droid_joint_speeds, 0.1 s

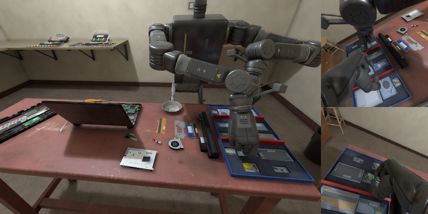R joints 93 -5 -94 55 63 -62 81, 628 134 24, -13 28 -95, 98 -13 -17, 7, tips 17 30 107, 18 60 108, 7 44 67, -10 41 60, -21 41 54. L joints 82 53 -75 126 61 -76 77, 449 131 78, -18 -25 -95, -98 2 18, 17, tips 17 -24 106, 17 -70 107, 6 -43 74, -10 -40 66, -22 -39 59. Torso joints 176. Base. Camera 976 -108 399, -84 -10 -54, -11 99 -2

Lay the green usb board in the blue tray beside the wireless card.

[-0.08, -0.04, -0.01, -0.05, -0.06, -0.06, 0.28, 0.96, 0.000, 0.000, 0.000, 0.000, 0.000, 0.000, 0.000, 0.000, 0.000, 0.000, 0.000, 0.000, 0.000, 0.000, 0.000, 0.00, 0.00, 0.00, 0.00, 0.00, 0.00, 0.00, 0.82, 0.000, 0.000, 0.000, 0.000, 0.000, 0.000, 0.000, 0.000, 0.000, 0.000, 0.000, 0.000, 0.000, 0.000, 0.000, 0.000, 0.000, 0.000, 0.00]
